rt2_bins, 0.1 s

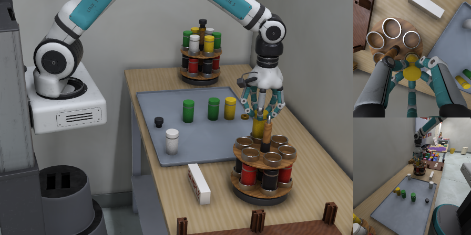R 595 -223 229, 0 0 -100, 60 80 0, 35, tips 0 -25 146, 24 -8 145, 15 21 145, -15 21 146, -24 -8 145. Base. Camera -131 -1327 873, 34 82 -46, 93 -37 3

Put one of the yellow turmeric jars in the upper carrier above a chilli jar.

0 128 128 124 128 128 128 222 128 128 128 128 128 128 128 128 128 128 128 128 128 128 128 128 128 128
